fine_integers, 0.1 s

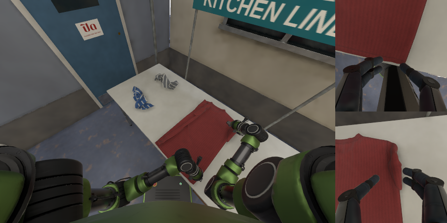R 465 -482 902, 33 -33 -89, -72 -70 0, 51, tips 0 -34 145, 12 33 146, -12 33 146. L 186 -140 879, 7 -5 -100, -61 -79 -1, 36, tips 0 27 146, 12 -26 147, -12 -26 146. Base. Head 0 55. Camera 104 -2 1633, 57 0 -82, 0 -100 0
46512,-48199,90200,26562,-11233,6568,5060,0,-3442,14524,1151,3324,14630,-1152,3331,14646,18552,-13980,87873,29513,-10092,1304,3620,0,2728,14559,1151,-2596,14664,-1152,-2607,14648,0,0,0,-1,9596

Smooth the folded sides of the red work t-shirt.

46562,-48628,90161,26439,-11323,6629,5056,0,-3461,14523,1151,3300,14625,-1152,3369,14654,18151,-14316,87734,29412,-10199,1246,3612,0,2653,14551,1151,-2617,14651,-1151,-2556,14682,1,4,0,-7,9569
